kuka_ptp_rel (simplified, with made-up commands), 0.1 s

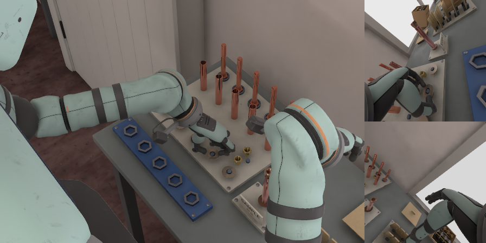R joints 31 13 -18 121 62 -142 86, 449 -131 269, 0 0 -100, 100 0 0, 81, tips 13 -10 103, 18 89 104, 3 90 105. L joints 15 18 -20 84 57 -67 -11, 449 145 9, 0 0 -100, -69 72 0, 14, tips 14 -20 91, 14 -56 92, 5 -37 55. Torso joints 377. Base. Camera 2 -404 998, 35 52 -78, 80 -61 -4

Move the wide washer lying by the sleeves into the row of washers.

L: GRIP(0.0)
